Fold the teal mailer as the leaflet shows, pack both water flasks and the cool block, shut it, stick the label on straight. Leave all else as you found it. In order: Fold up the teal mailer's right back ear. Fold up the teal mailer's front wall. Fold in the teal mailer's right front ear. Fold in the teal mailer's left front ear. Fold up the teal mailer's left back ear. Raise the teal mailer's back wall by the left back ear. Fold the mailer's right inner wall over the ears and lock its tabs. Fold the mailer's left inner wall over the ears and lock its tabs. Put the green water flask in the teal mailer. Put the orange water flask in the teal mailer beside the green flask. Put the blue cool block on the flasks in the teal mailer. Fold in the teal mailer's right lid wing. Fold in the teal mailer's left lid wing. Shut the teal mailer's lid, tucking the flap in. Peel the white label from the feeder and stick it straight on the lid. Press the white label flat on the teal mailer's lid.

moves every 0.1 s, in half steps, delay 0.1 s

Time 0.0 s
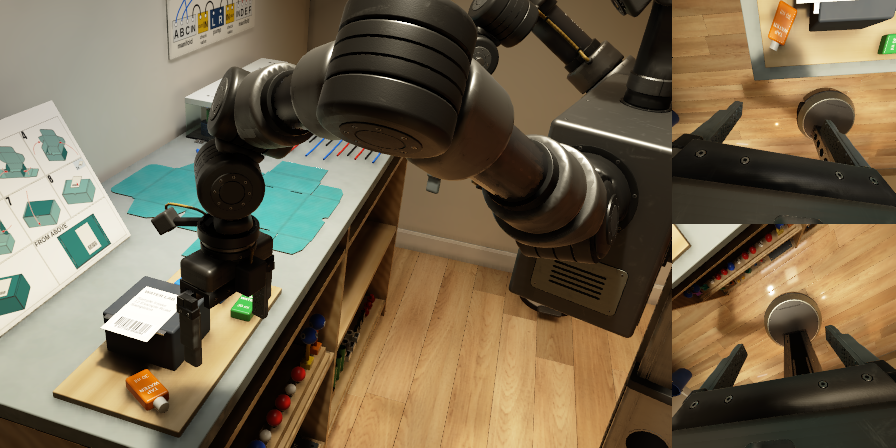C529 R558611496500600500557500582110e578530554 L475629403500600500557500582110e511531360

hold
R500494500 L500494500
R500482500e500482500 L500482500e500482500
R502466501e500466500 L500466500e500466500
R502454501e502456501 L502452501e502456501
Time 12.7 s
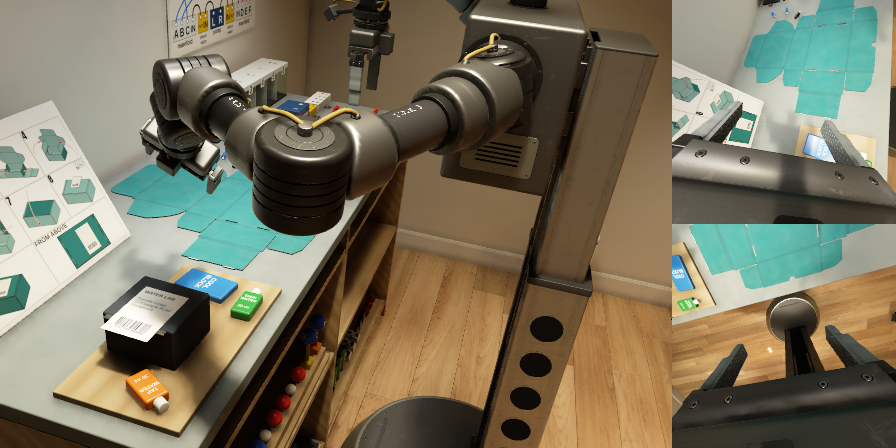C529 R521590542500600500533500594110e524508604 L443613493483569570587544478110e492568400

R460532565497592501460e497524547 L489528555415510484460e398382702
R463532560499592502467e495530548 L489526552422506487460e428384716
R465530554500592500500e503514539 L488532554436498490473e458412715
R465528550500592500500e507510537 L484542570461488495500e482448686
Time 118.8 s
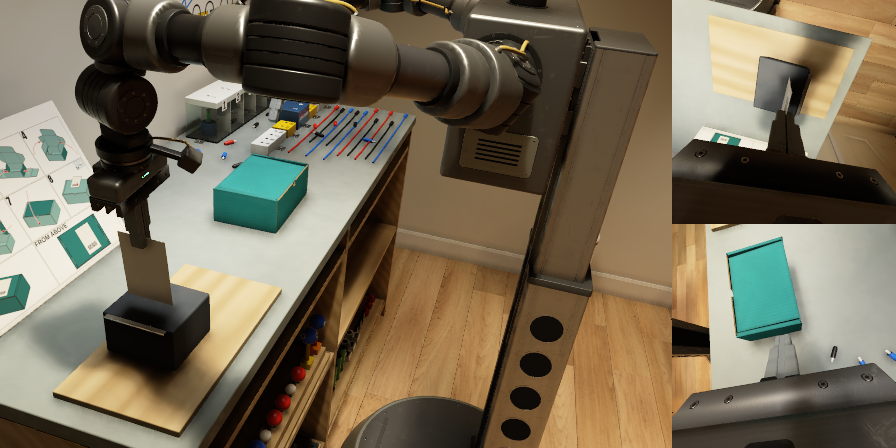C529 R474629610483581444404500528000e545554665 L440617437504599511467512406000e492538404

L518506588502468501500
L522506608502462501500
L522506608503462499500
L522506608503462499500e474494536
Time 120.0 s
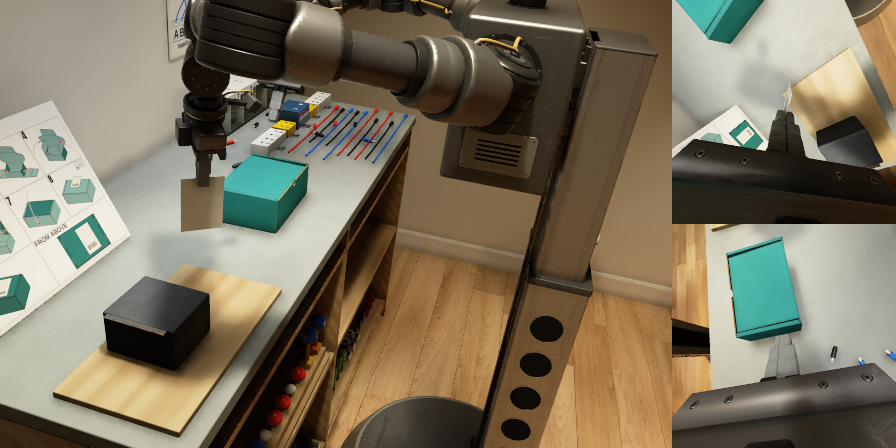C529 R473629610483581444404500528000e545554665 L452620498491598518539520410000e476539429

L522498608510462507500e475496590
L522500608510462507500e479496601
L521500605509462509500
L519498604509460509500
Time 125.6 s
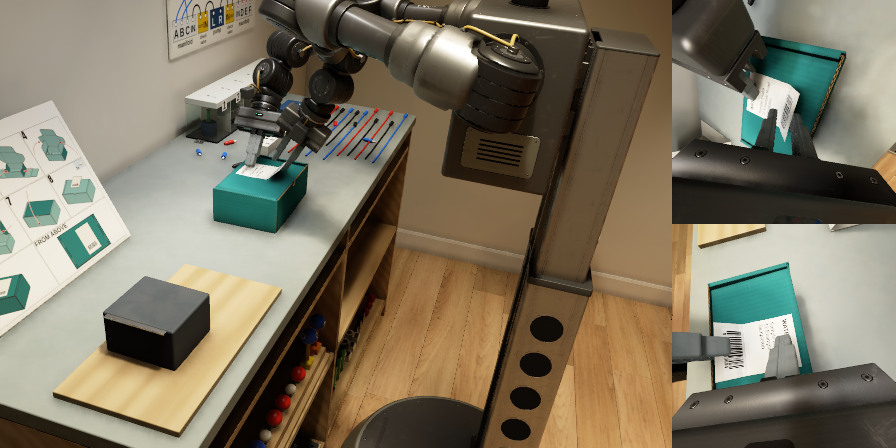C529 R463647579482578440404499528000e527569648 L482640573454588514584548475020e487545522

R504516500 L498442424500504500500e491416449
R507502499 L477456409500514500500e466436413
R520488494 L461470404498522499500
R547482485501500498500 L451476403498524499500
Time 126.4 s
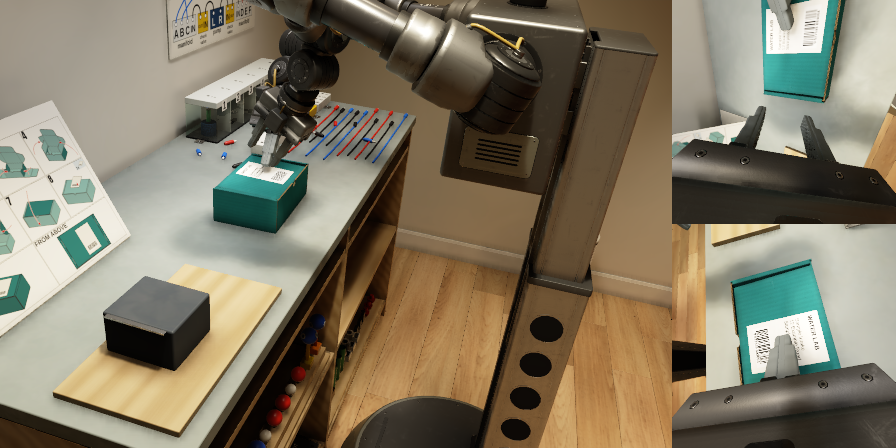C529 R473645576483579441404500528000e532568653 L472623539459588524576548456050e473528480

R496526498 L455486419500520500500
L477492456500512500500
hold
hold
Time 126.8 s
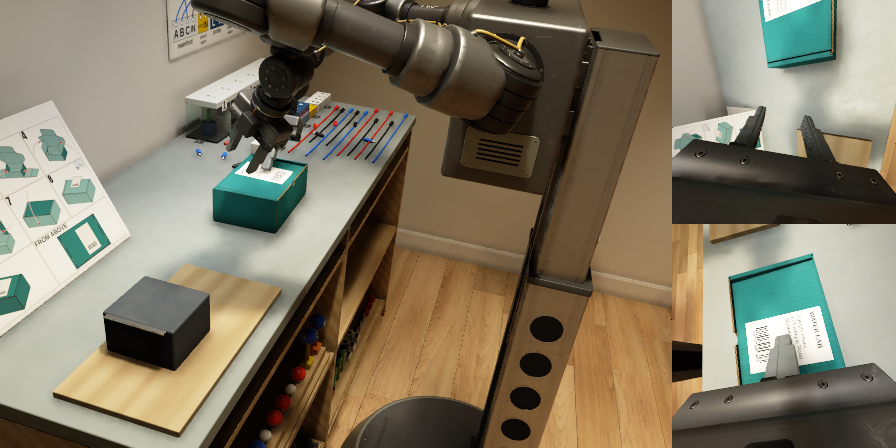C529 R473647576482579441404499528000e532570653 L465620523462588530569548446050e472531452

R503514499
R505500498
R520488494
R547482485
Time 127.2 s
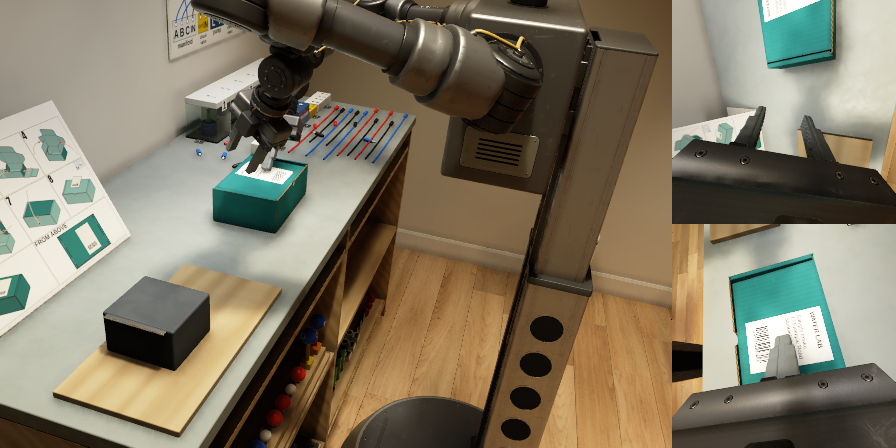C529 R473647576483579441404500528000e532570653 L464620524463588529569547445050e472531452

R556486485e519494520
R537504491e509502509
R512520499e502508501
R498530499
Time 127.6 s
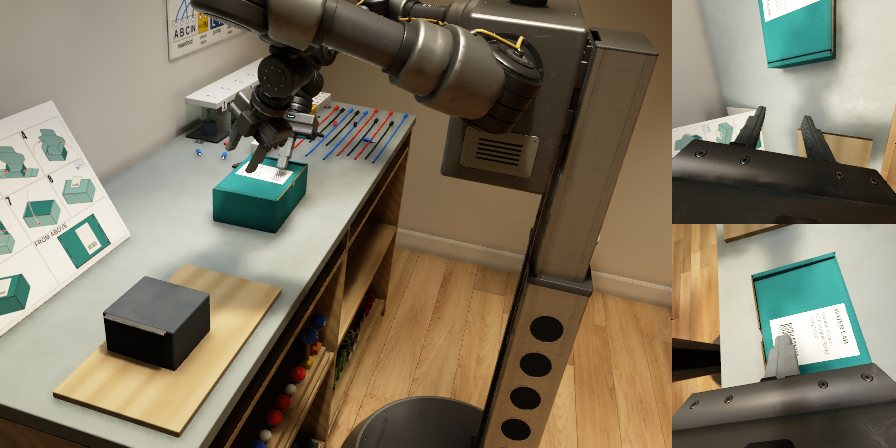C529 R482645573483579441404500528000e535569656 L464620524463588529569548445050e472531452

R498526499
R502520501
hold
hold
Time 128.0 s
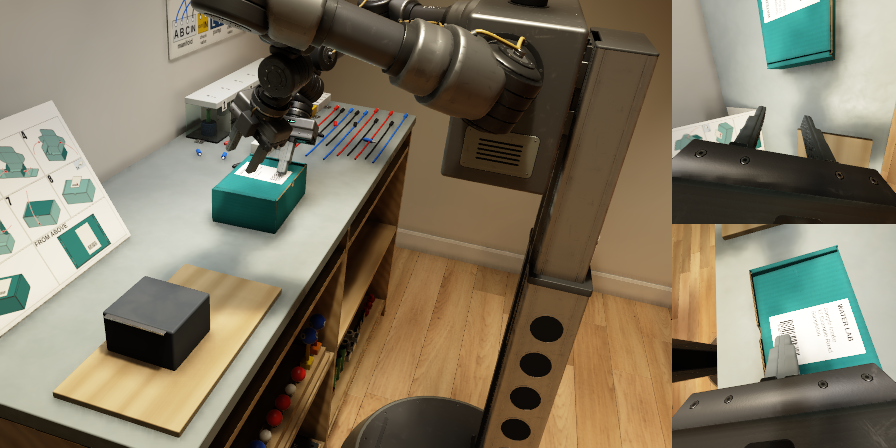C529 R482647573482578441404499528000e535571656 L464620524463588529569548445050e472531452

hold
hold
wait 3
L495500502
L492500503
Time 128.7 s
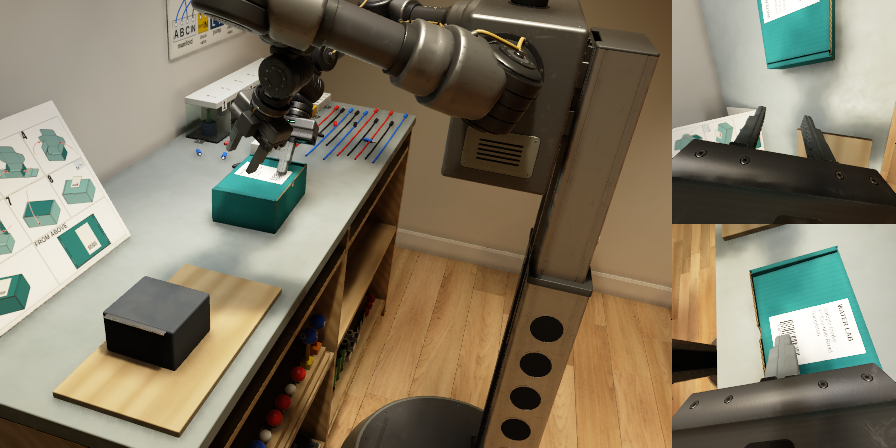C529 R482647573482578440404499528000e535571656 L464620524463588529569548445050e472531452

L495502502
hold
L497502501
R502518501
R504494502
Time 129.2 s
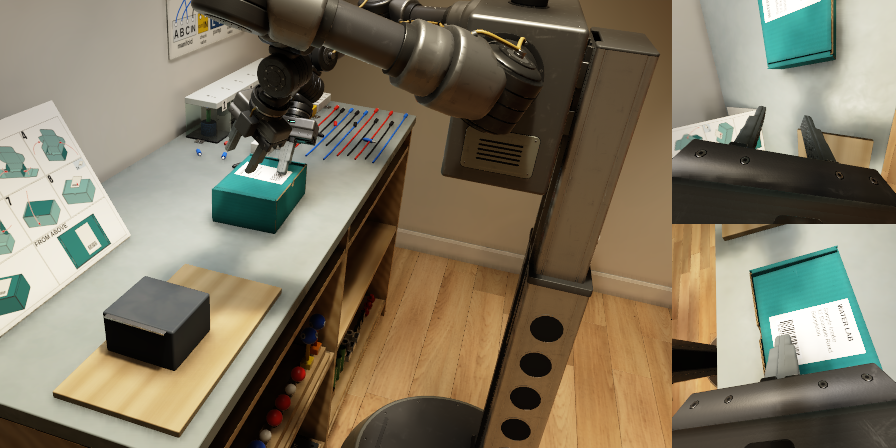C529 R482647573482578440404499528000e535571656 L464620524463588529569548445050e472531452

R504462506504500497540
R509434527508500497540
R526428552515500496540
R535436570520500494540e529422527
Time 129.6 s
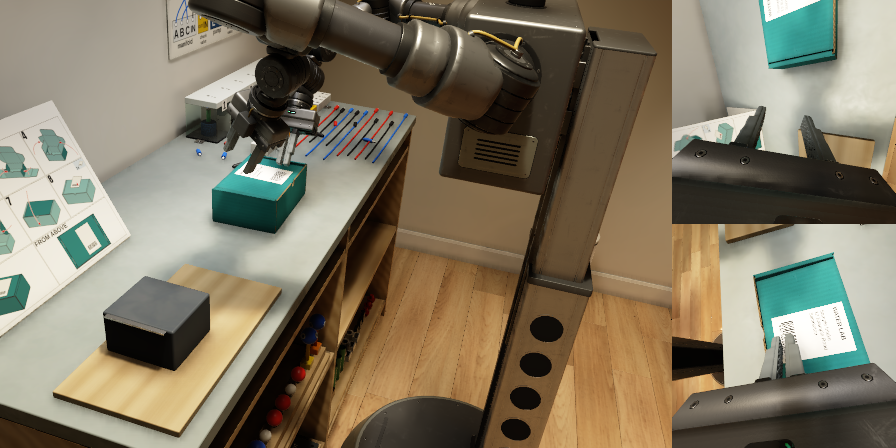C529 R483641576483580443404500528013e537565658 L463620524463588529569547445050e472531452

R538442578523500493532
R538448582524498491500
R537448584524498491500
R538448582524500491500
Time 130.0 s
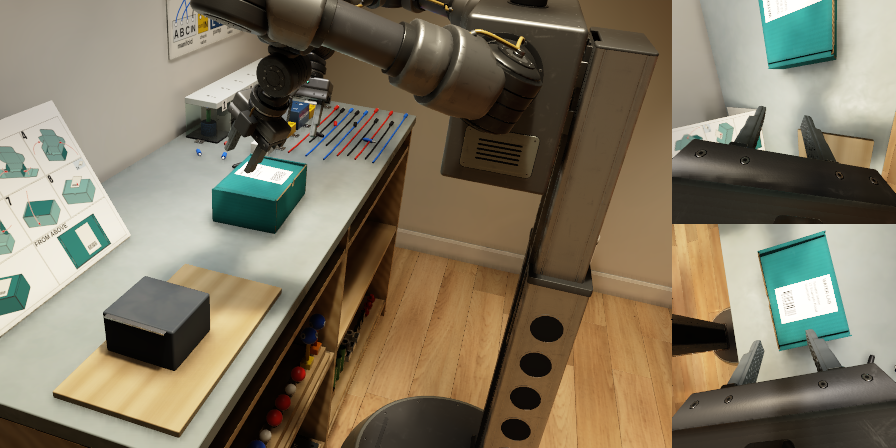C529 R491628592487589456404500528060e544550663 L464620524463588529569547445050e472531452

R538448578524500491500
R527464555516500494500e524456505
R511486523
hold
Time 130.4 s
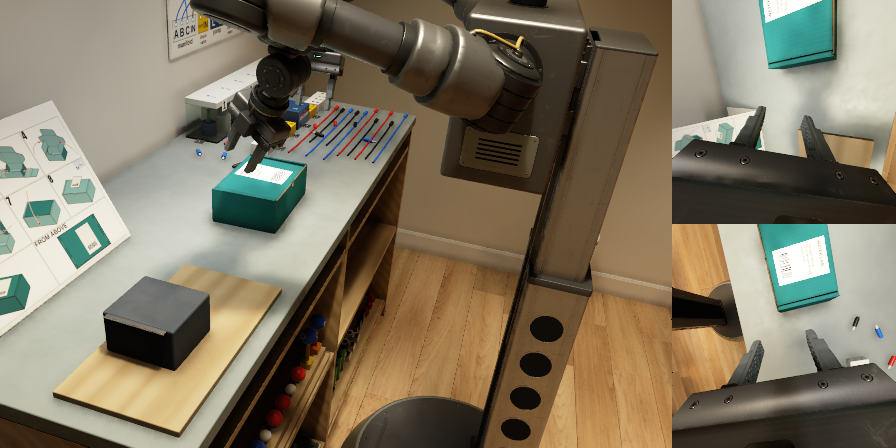C529 R497618606491595469404500528060e551539666 L464620524463588529569547445050e472531452

R497500501
hold
hold
hold
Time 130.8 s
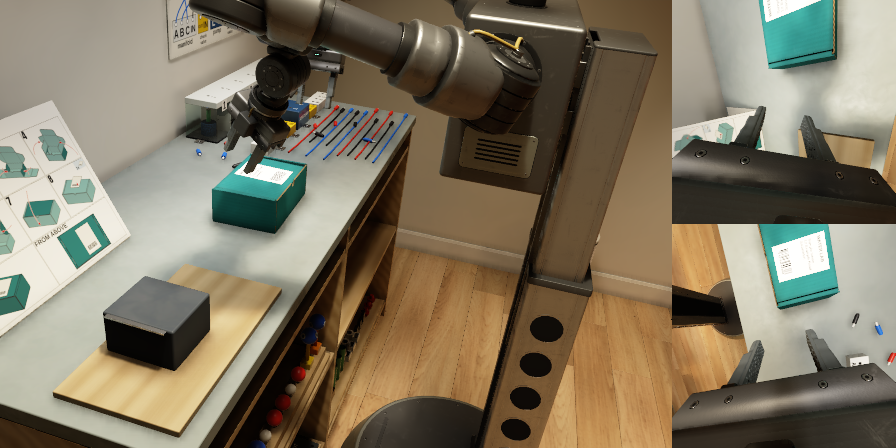C529 R498618608492595470404500528060e551538666 L463620524463588529569547445050e472531452

hold
hold
hold
hold
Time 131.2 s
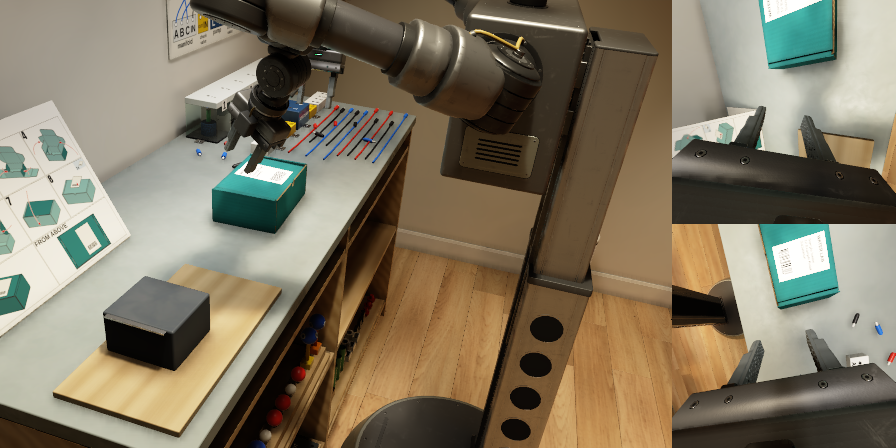C529 R498617608492595470404500528060e551538666 L464620524463588529569547445050e472531452

hold
hold
hold
hold
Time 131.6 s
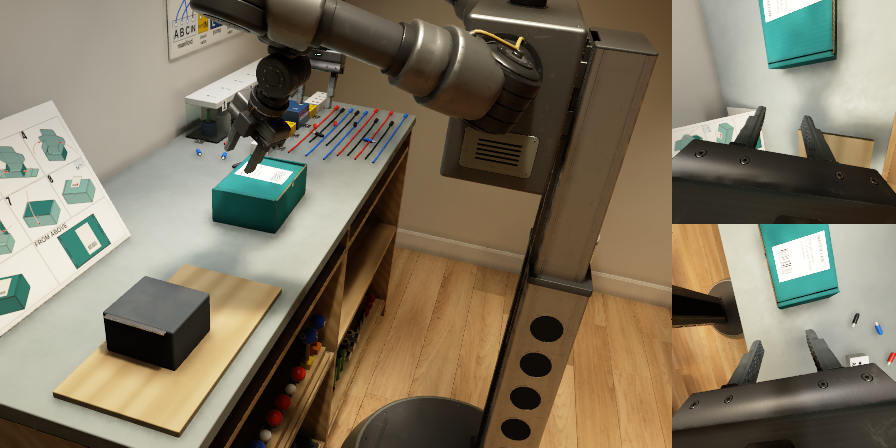C529 R498617608492595470404500528060e551538666 L464620524463588529569547445050e472531452

hold
hold
hold
hold
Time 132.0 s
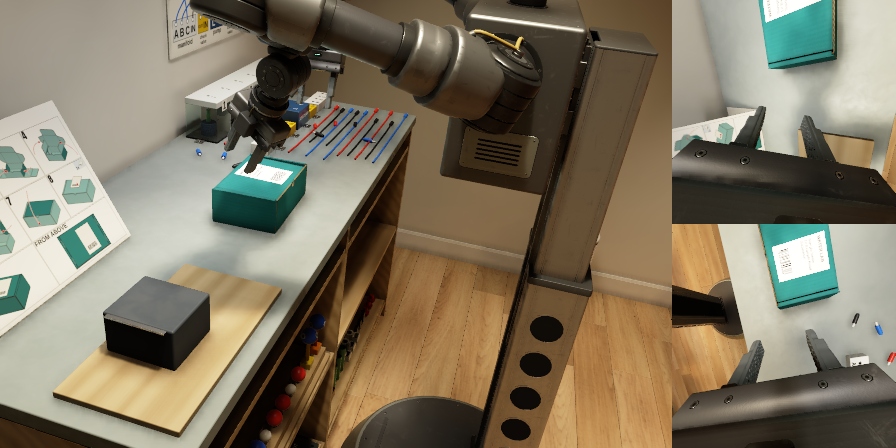C529 R498617608492595470404500528060e551538666 L463620524463588529569547445050e472531452

done
